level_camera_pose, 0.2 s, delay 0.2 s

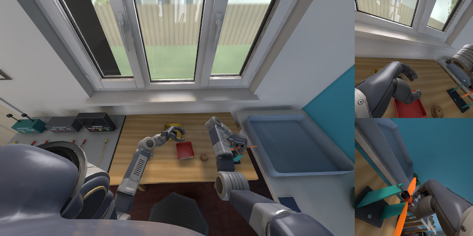R 367 655 287, 30 80 -52, 94 -34 3, 5, tips 15 32 124, 16 59 126, 7 45 63, -10 43 56, -22 42 51. L 32 625 366, 82 58 -1, -1 0 -100, 32, tips 15 -23 124, 24 -70 125, 6 -70 125, -10 -40 66, -21 -39 60. Base. Camera 787, 0 78 63, 100 0 0
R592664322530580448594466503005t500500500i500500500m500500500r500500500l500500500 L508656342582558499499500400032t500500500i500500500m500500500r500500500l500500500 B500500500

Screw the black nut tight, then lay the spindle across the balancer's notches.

R592665322530580448594466503000t502522492i504477490
